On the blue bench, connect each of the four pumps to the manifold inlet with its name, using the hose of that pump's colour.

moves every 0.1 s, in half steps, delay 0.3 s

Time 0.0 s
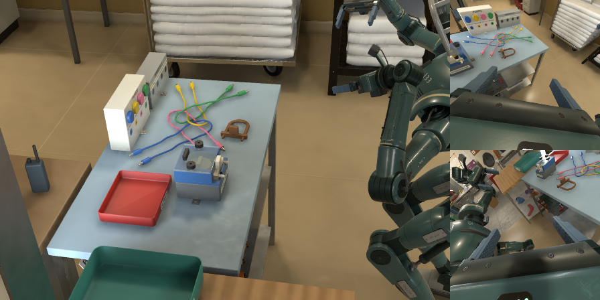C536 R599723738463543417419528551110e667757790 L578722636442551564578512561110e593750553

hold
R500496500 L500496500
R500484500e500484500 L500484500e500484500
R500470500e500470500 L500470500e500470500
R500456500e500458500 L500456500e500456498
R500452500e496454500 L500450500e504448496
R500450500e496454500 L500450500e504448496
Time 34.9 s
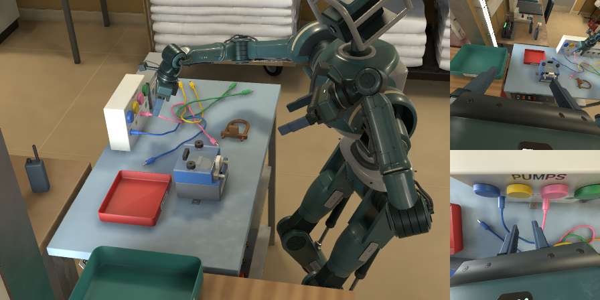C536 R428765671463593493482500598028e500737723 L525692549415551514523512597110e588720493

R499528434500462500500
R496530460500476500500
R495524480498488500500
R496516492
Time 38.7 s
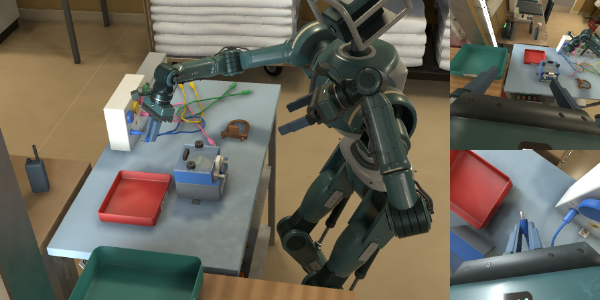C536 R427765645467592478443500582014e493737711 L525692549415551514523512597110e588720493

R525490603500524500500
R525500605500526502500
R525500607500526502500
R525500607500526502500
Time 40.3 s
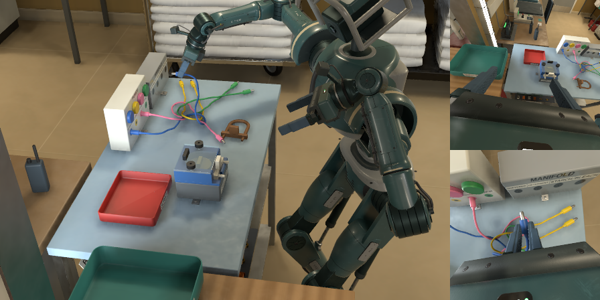C536 R446762731455589505512500599014e540710756 L525692549415551514523512597110e588720493

R486538509500504500500
R492524504500502500500
R496512502
R496506500
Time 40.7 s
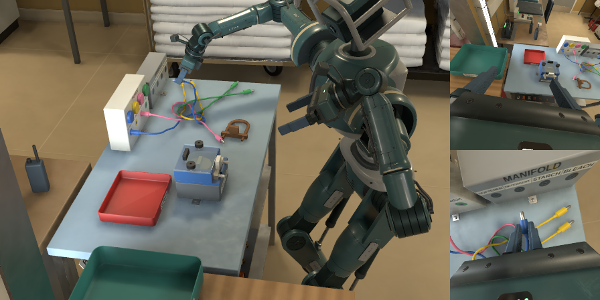C536 R442774737455589508519500598014e538713756 L525692549415551514523512597110e588720493

hold
hold
R500500500
hold
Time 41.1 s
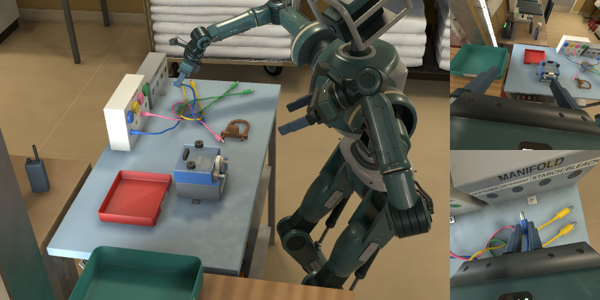C536 R441775738455589509519500598014e537715755 L525692549415551514523512597110e588720493

hold
R484502503500500496500
R470502507498500490500
R459504510499500488500
R459502510498500490500
R468502506500500494500
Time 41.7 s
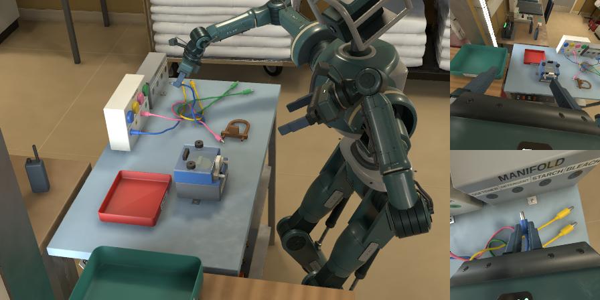C536 R439776738456589508519500598014e533719754 L525692549415551514523512597110e588720493

R474500505
R480500505
R484498503
R482500505
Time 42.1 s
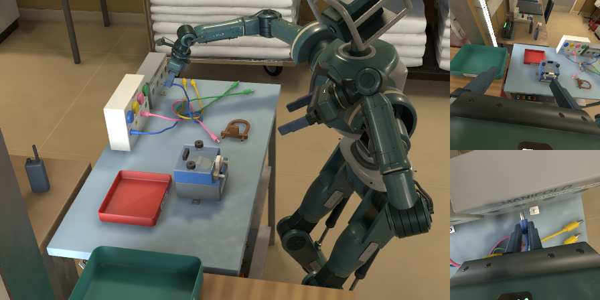C536 R432776739462592507519500598014e526726750 L525692549415551514523512597110e588720493

R476498505
R472498507
R468498506
R466500508
